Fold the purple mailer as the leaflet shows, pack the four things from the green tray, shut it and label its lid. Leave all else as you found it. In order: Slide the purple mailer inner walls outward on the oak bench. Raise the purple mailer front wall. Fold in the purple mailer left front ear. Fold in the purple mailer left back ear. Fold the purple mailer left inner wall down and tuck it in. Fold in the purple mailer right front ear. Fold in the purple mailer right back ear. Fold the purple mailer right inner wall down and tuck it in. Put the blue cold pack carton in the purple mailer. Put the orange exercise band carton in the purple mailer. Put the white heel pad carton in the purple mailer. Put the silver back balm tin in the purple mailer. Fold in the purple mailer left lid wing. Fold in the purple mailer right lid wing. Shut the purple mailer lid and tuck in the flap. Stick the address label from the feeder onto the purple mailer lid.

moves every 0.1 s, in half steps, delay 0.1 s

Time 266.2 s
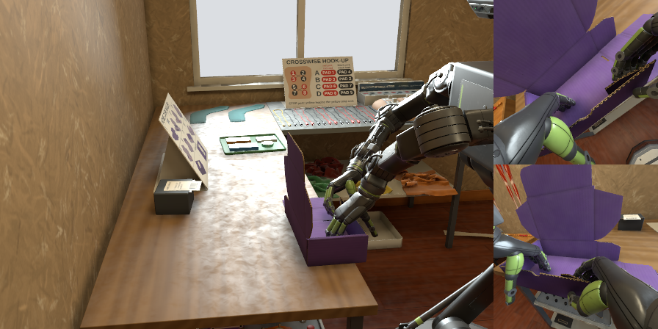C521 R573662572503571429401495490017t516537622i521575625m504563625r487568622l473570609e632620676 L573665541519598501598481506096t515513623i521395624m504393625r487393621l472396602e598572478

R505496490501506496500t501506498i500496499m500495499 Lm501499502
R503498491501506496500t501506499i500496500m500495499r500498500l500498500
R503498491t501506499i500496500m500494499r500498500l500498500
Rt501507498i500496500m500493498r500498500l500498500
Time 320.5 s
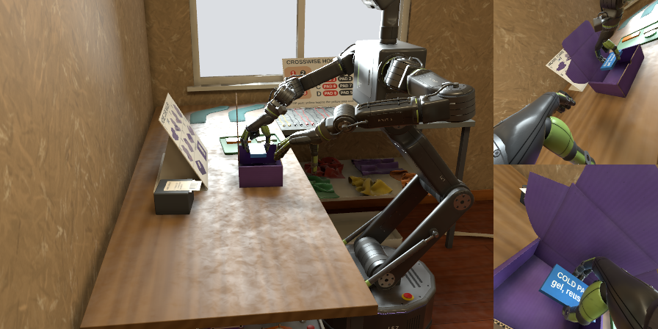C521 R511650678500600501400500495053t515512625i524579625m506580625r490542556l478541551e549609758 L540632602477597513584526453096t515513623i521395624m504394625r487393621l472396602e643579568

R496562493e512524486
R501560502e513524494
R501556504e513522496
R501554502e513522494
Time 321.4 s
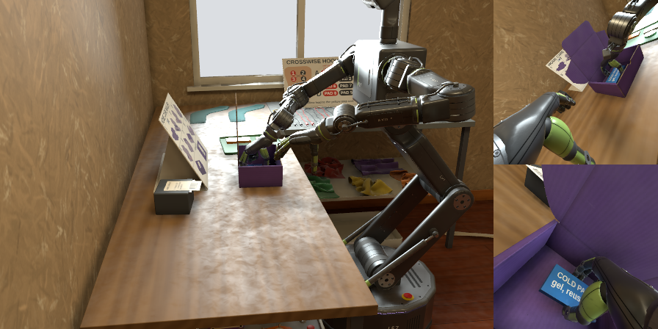C521 R510669675500600500400500495053t515512625i524579625m506580625r490542556l478541551e553617752 L540632602477597513584526453096t515513623i521395624m504394625r487393621l472396602e643579568

R501494502500502500500t500510499i500495499m500496499
R501486504t499500500i500499500m500499500
R503464503t500498500i500502500m500502500
R504442507t500496500i500504500m500504500
R509418516t500491500i500512500m500511500r500499502l500499501
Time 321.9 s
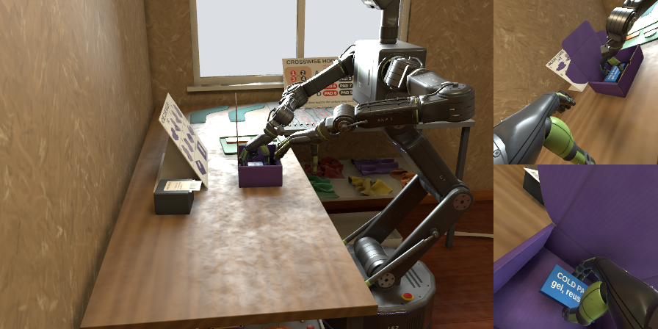C521 R510664676500600500400500496057t515509625i524581625m506581625r490542556l478541551e552616753 L540633602477597513584526453096t515513623i521395624m504394625r487393621l472396602e642579568

R514406529t500493500i500510500r500497503l500499504e480462528
R516414549t500496500i500506500m500506500r500499506l500499503
R517434572r500499504l501499505
R517464596r500500503l501499504
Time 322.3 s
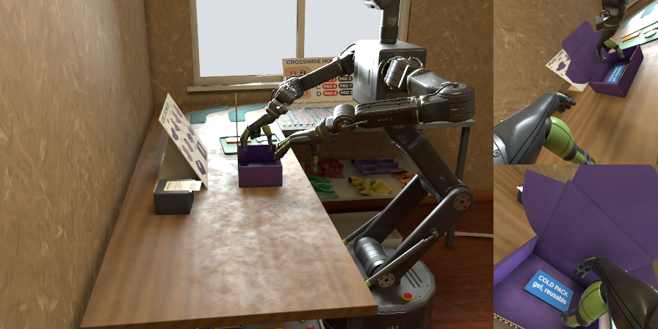C521 R512647683500600500400500496074t515502625i524591625m506591625r490540561l478540554e549609759 L540633602477597513584526453096t515513623i521395624m504394625r487393621l472396602e643579568

R516486613t500501500r500500502l501499504
R514496622r500500502l500500502e529494615
R514496620500498500500r500500502l500500502e537486614
R507500611502488499500r500500502e547484611
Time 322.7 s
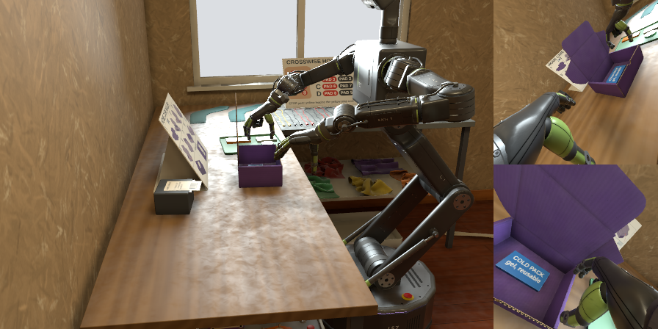C521 R515644707500600500400500496074t515502625i524591625m506591625r490540564l478539559e552608781 L540632603477597513584526453096t515513623i521395624m504394625r487393621l472396602e643579568

R499506601503478501500r500500502e553478605
R486510587503462501500
R476512575505448503500
R470514571505442503500
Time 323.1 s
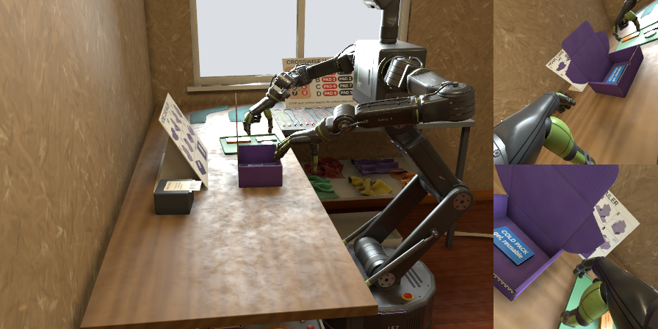C521 R513646727499600502403499474074t515503625i524591625m506591625r490540566l478539560e563603804 L540632603477597513584526453096t515513623i521395624m504394625r487393621l472396602e643579568

R470516569505440503500
R470516569505440503500
R470516569506440504500
R470514569504442505500
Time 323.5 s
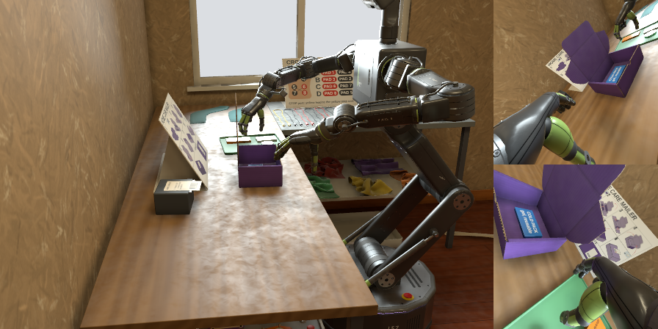C521 R507649742496600505424500435074t515503625i524591625m506591625r490540566l478539560e572597816 L540632603477597513584526453096t515513623i521395624m504394625r487393621l472396602e642579568

R472514568505444503500
R471514566505442503500
R471516566506440504500
R471518566506438504500
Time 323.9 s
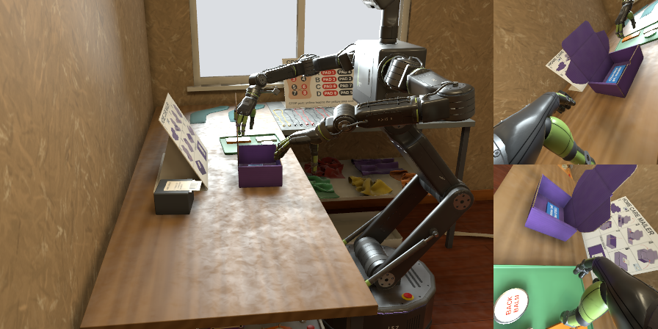C521 R499653756491599505458501409074t515503625i524591625m506591625r490540566l478539560e574594818 L540632603477597512584526453096t515513623i521395624m504394625r487393621l472396602e642579568

R471516566505438503500
R472514568505438503500
R473514566506442504500
R484508541503462503500
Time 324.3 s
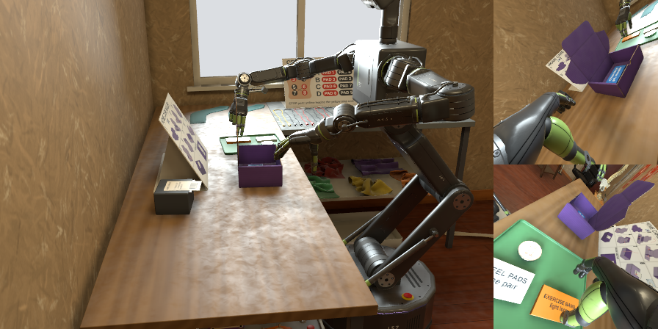C521 R493657770487599503502503400074t515503625i524591625m506591625r490540566l478539560e568597811 L540632603477597512584526453096t515513623i521395624m504394625r487393621l472396602e642579568

R497502516
R501498504
hold
hold
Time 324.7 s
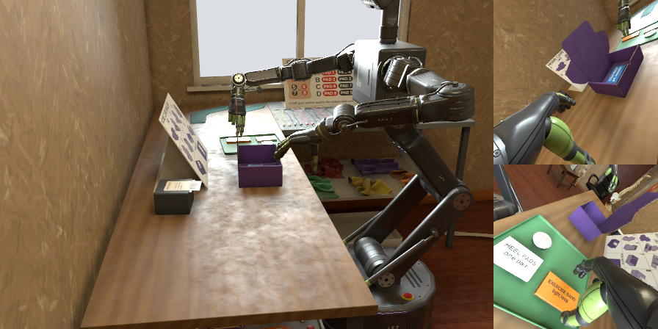C521 R491658774486599502513504401074t515503625i524591625m506591625r490540566l478539560e564598807 L540632603477597512584526453096t515513623i521395624m504394625r487393621l472396602e643579568

R500498500
R501510502499506498500
R502538506495524491500
R502554508494530489500
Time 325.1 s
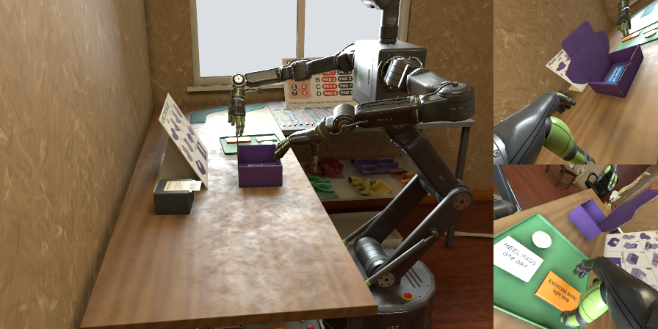C521 R491660774487599502509503400074t515503625i524591625m506591625r490540566l478539560e564598807 L540632603477597512584526453096t515513623i521395624m504394625r487393621l472396602e643579568

R504548505
R503530501e498508494
R502514499e497500497
hold
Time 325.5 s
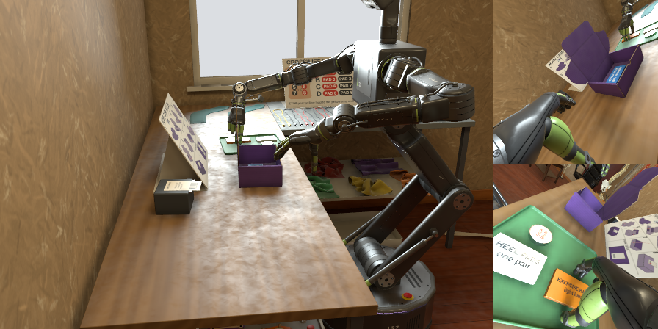C521 R491669775492600501498501400073t515503625i524591625m506591625r490540566l478539560e564602805 L540633603477597512584526453096t515513623i521395624m504394625r487393621l472396602e643579568

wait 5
R501500502
hold
Ri500499500
hold
Rt500502500i500497500m500498500
Rt500504500i500495500m500495500
Rt500504500i500495500
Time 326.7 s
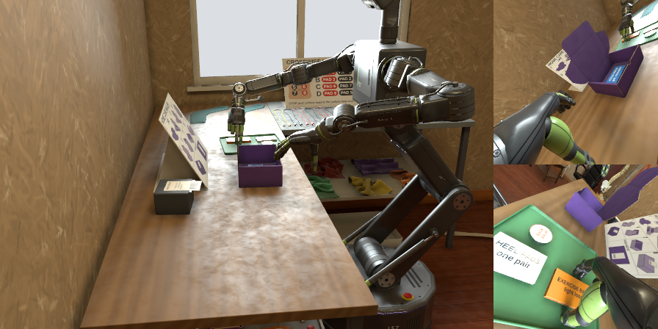C521 R491669775492600501498501400072t515504625i524591625m506590625r490540566l478539560e564602805 L540632603477597512584526453096t515513623i521395624m504394625r487393621l472396602e642579568

R503500501t500504500i500494500m500495500
Rt500504500i500494500m500495500
Rt500504500i500494500m500495500
Rt500504500i500494500m500495500
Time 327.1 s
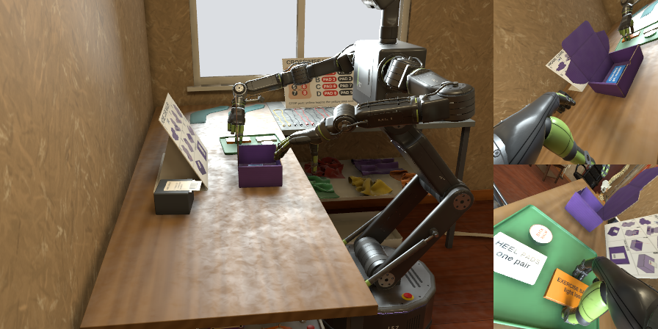C521 R491669775491600501498501400061t515509625i524585625m506583626r490540566l478539560e564602805 L540632603477597512584526453096t515513623i521395624m504394625r487393621l472396602e643579568

Rt500504500i500495500m500495500
Rt500504500i500495500m500498500
Rt500499500i500495501m501500500
Ri500495501
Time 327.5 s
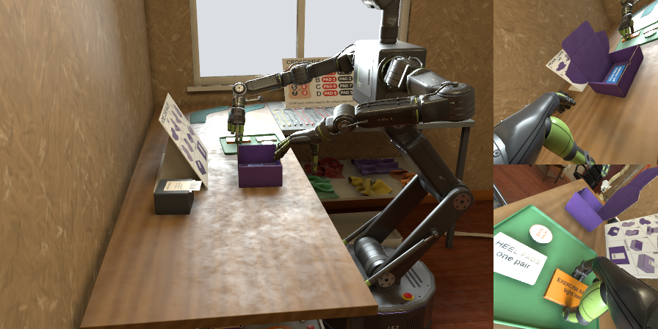C521 R491669774491600501498501400055t515511625i524581625m506581626r490540566l478539560e564602805 L540632603477597512584526453096t515513623i521395624m504394625r487393621l472396602e643579568

Ri500495500
Ri500494500
Ri500494500
Ri500494500
Rt500501500i500498500m499499500
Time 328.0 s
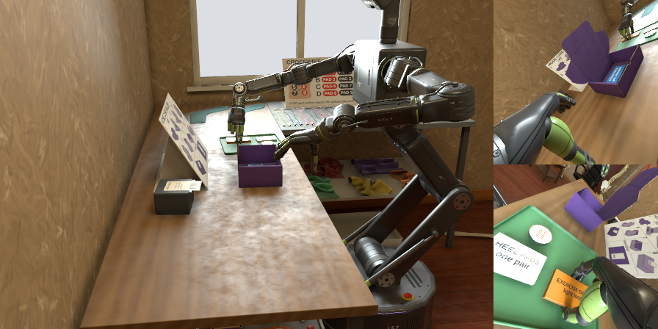C521 R491669774491600501498501400055t515509625i524577626m507581626r490540566l478539560e564602805 L540632603477597513584526453096t515513623i521395624m504394625r487393621l472396602e642579568

Rt500509500i499496499m499496499r500500499l501500499
Rt501516498i499493498m499493498r500500497l501500497
Rt501519498i499490498m500491498
Rt501517498r500500497l501500497
Rt501517498i499488498m500490498r500500497l501500497
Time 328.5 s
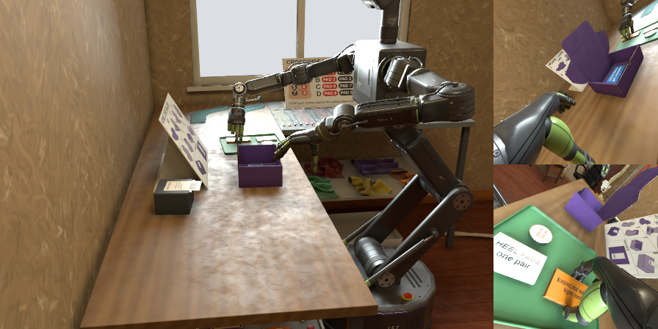C521 R491669775491600501498501400050t515512624i524577625m506579625r490540563l479539557e564602805 L540632603477597512584526453096t515513623i521395624m504394625r487393621l472396602e642579568

Rr500500497
Rm500491498r500500497l500500498
hold
R502488499500502500500t501518498r500501497l500500498
R506460494500506500500
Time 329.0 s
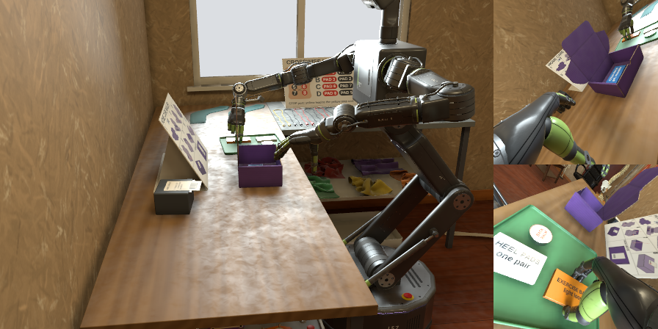C521 R491669774491600501498501400050t515512624i524576625m506578625r490540559l479539554e564602805 L540632603477597513584526453096t515513623i521395624m504394625r487393621l472396602e642579568

R511430482500512500500
R522414463500522500500i499490499r499501499l500501499
R532420443497532499500
R542442423497544499500
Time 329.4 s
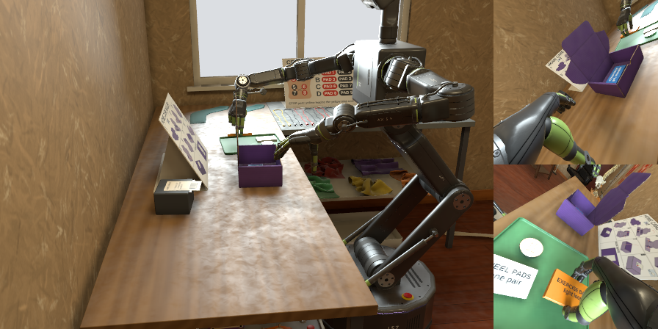C521 R494657771492600502489501401050t515512624i524576625m506578625r490541557l479540552e568597812 L540632603477597512584526453096t515513623i521395624m504394625r487393621l472396602e643579568

R549464412497552497500r500502499l500501499e532472534
R552476409495552497500
R551480412493550498500
R550484410495550497500e499508498
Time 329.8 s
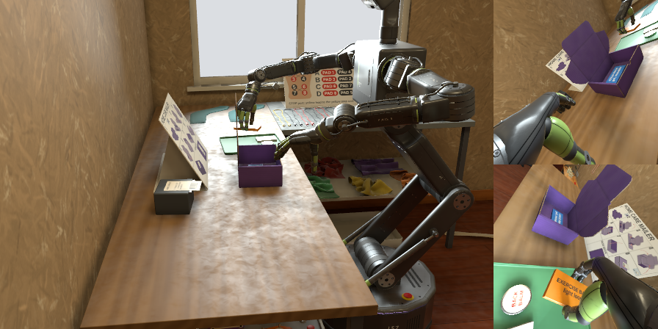C521 R503648753494600504455501411050t515512624i524576626m506578625r490542556l478541551e575592819 L540632603477597512584526453096t515513623i521395624m504394625r487393621l472396602e643579568

R549484410495552497500
R540486405495552497500
R530488398496552499500
R512492389497550499500
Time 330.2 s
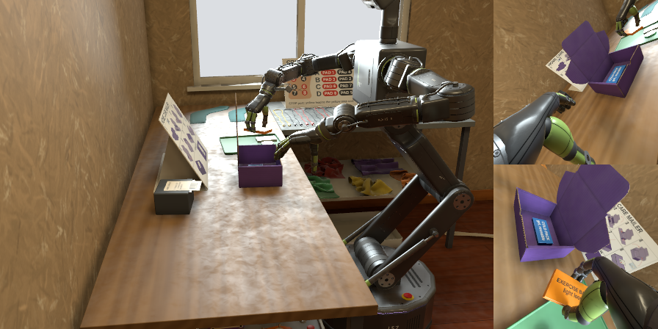C521 R514645734497600503426500433050t515512624i524576626m506578625r490543556l478541551e571595815 L540632603477597512584526453096t515513623i521395624m504394625r487393621l472396602e642579568

R496496384497548499500
R489498382497546499500
R491498383497544499500e436526363
R492500385497542499500e450518359
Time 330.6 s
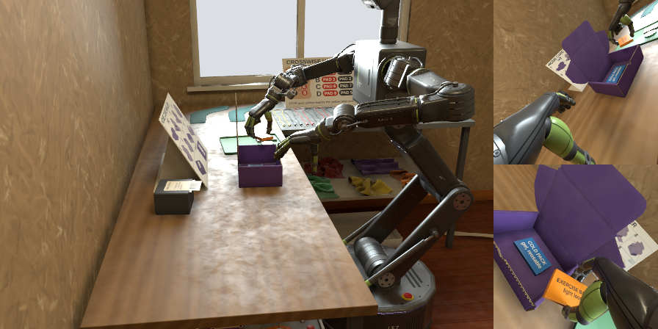C521 R514644709499600502407499463050t515512624i524576626m506578625r490543556l478541551e556604793 L540633602478597512584526453096t515513623i521395624m504394625r487393621l472396602e642579568

R490504385497540499500e464512356
R487520397498532501500
R484540413498520501500
R487556441500510500500
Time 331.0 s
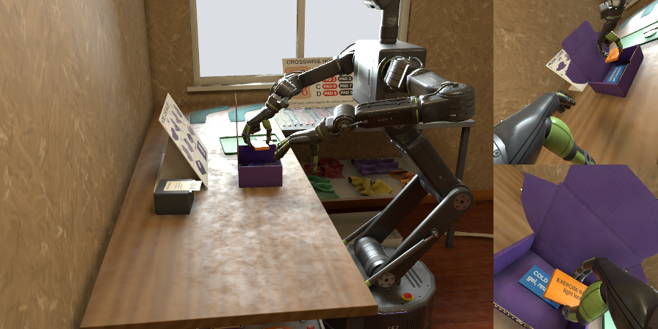C521 R512646684500600500400500491050t515512624i524576626m506578625r490543556l478541551e548607763 L540633602477597513584526453096t515513623i521395624m504394625r487393621l472396602e643579568

R490560470
R495560491
R501558502
R501538504
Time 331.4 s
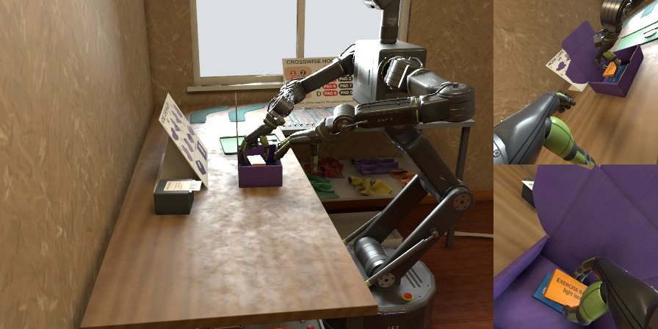C521 R509659675500600501400501496050t515512624i524576626m506578625r490543556l478541551e550612752 L540633602477597513584526453096t515513623i521395624m504394625r487393621l472396602e643579568

R501514504
R503500501
hold
hold
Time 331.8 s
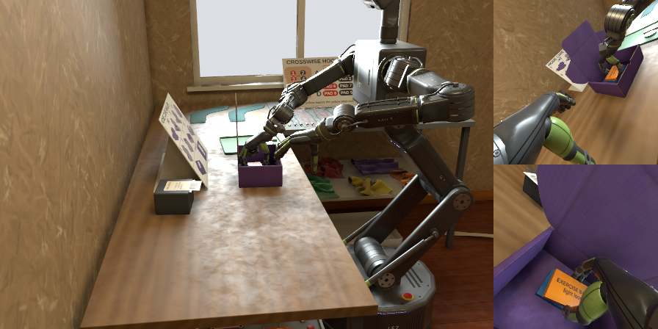C521 R510664675500600500400500496050t515512624i524576626m506578625r490543556l478541551e552615753 L540632602477597513584526453096t515513623i521395624m504394625r487393621l472396602e643579568

R501500502e497494499
R501506502
R501508504
R503510503
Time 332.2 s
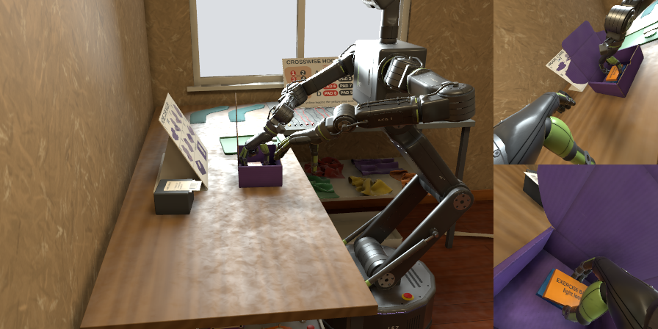C521 R509665675500600500400500496050t515512624i524576626m506578625r490543556l478541551e551614752 L540632602477597513584526453096t515513623i521395624m504394625r487393621l472396602e642579568

R501498502
hold
hold
hold
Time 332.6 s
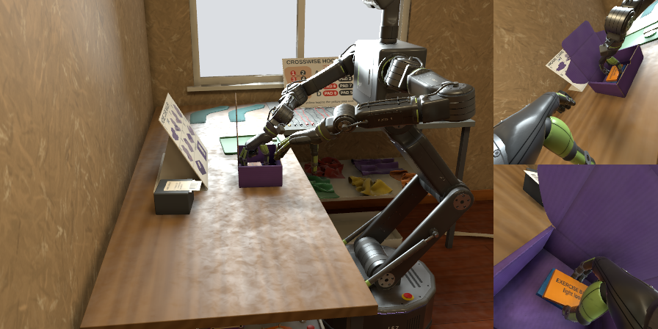C521 R509665675500600500400500496050t515512624i524575626m506578625r490543556l478541551e552614752 L540633602477597513584526453096t515513623i521395624m504394625r487393621l472396602e642579568

hold
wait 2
R503492503t500517498i500491498m500493499
R503482503t500507500i500496500m500497500
R502464506t500499500i500501500m500501500
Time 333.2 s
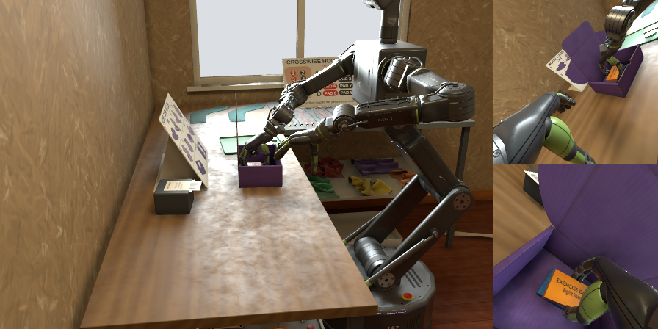C521 R510664675500600500400500496050t515512624i524575626m507578625r490543556l478541551e551614753 L540633602477597513584526453096t515513623i521395624m504394625r487393621l472396602e642579568

R504444511498500501500t500497500i499503500m500502500
R510424524t500496500i499505500m500504500
R517416541t500489500i500515500m500512500r500498502l500499502
R517432566t500493500i500513500m500510500r500498506l501498505e490474560
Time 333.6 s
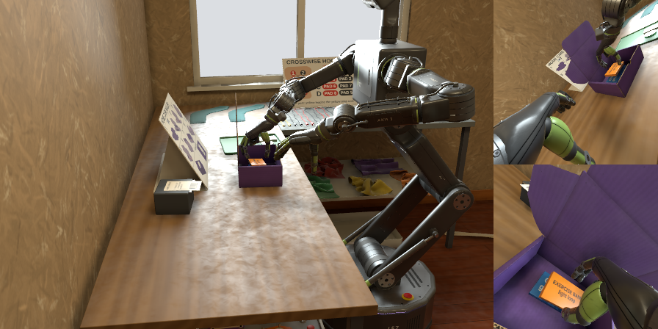C521 R511652679500600500400500496059t515507625i523580626m507582625r490543556l478541551e550611756 L540633602477597513584526453096t515513623i521395624m504394625r487393621l472396602e642579568

R517456589t500497500r500500505l500499504e500480582
R516480608r500500503e513490599
R515492617i500500499r500500502l500500502e527496609
R516498619r500500502e537494612
